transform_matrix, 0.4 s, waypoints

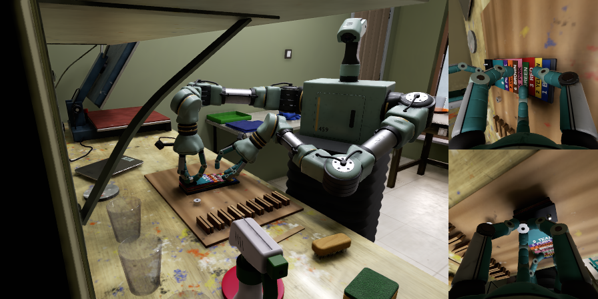R 524 -317 63, 0 0 -100, -97 -23 0, 16, tips 0 -16 146, 14 8 146, -14 9 146. L 387 -286 47, 43 -57 -70, -88 -11 -45, 37, tips 0 26 146, 23 -13 146, -23 -14 147. Base. Camera 1116 298 445, -74 -59 -32, -62 78 -1
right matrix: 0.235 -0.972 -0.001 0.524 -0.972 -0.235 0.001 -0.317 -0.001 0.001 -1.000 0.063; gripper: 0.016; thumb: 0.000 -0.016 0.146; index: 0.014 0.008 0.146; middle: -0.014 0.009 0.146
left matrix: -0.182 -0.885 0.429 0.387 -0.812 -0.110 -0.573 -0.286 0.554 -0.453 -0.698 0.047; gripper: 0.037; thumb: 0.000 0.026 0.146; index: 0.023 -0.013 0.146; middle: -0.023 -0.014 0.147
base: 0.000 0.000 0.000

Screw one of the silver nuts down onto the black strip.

right matrix: -0.778 -0.628 0.000 0.524 -0.628 0.778 0.003 -0.316 -0.001 0.002 -1.000 0.063; gripper: 0.002; thumb: 0.000 -0.007 0.142; index: 0.001 0.003 0.140; middle: -0.003 0.000 0.140
left matrix: -0.177 -0.889 0.422 0.387 -0.817 -0.106 -0.567 -0.286 0.549 -0.445 -0.707 0.036; gripper: 0.053; thumb: 0.000 0.037 0.149; index: 0.023 -0.014 0.146; middle: -0.038 -0.012 0.150
